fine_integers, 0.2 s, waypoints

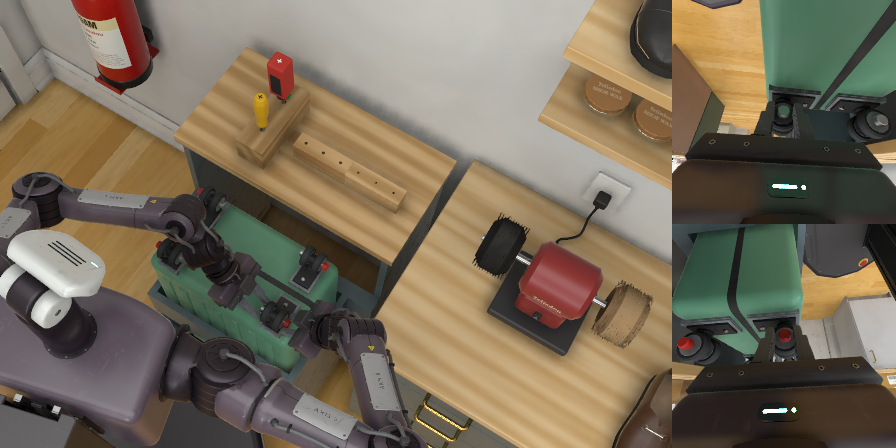R 290 -265 827, 16 59 -79, -96 27 0, 26. L 311 -187 827, -14 -55 -82, 97 -24 0, 26. Base. Camera -173 -445 2448, 40 9 -91, 28 -96 3
29022,-26512,82685,-15535,20404,5330,2582,31078,-18709,82707,21198,16564,-6639,2577,0,0,0

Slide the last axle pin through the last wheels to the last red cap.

29002,-26563,82664,-15524,20382,5331,3184,30988,-18905,82733,21167,16535,-6684,3178,-3,-4,-4
